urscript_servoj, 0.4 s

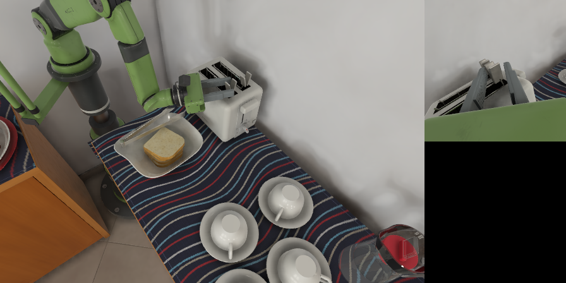R joints 27 59 116 101 113 -27, 537 -94 984, 96 27 11, 28 -95 -13, 34. Camera 543 -646 1464, -6 59 -81, 99 13 2
servoj([0.4661, 1.0367, 2.0178, 1.7588, 1.9804, -0.4653])
rq_move(170)

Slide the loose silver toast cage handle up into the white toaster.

servoj([0.5131, 0.9523, 2.1140, 1.7029, 1.9963, -0.4788])
rq_move(146)
